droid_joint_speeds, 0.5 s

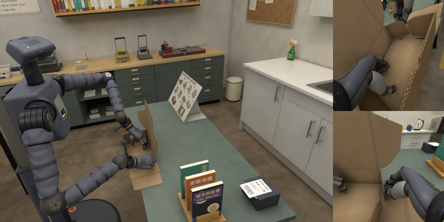R joints -2 32 -23 110 19 -37 59, 507 -146 847, 26 60 -76, 96 -24 14, 0, tips 14 42 123, 21 51 126, 4 50 125, -12 51 122, -27 53 109. L joints 80 30 -123 105 25 -38 77, 475 47 817, 0 0 -100, -79 61 0, 56, tips 15 -14 124, 21 -89 125, 4 -80 125, -12 -82 122, -28 -84 109. Torso joints 748. Base. Camera 390 -1094 1664, 22 86 -47, 96 -27 -6

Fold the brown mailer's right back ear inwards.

[-0.05, -0.81, -0.10, -0.08, -1.37, -0.36, 0.46, 1.00, 0.002, 0.017, -0.004, -0.001, -0.009, -0.004, -0.002, -0.005, -0.001, 0.000, 0.000, 0.000, 0.000, 0.000, 0.000, 0.00, -0.01, 0.00, -0.01, 0.00, 0.00, 0.00, 0.57, 0.000, 0.000, 0.000, 0.000, 0.000, 0.000, 0.000, 0.000, 0.000, 0.000, 0.000, 0.000, 0.000, 0.000, 0.000, 0.001, 0.000, 0.000, 0.000]
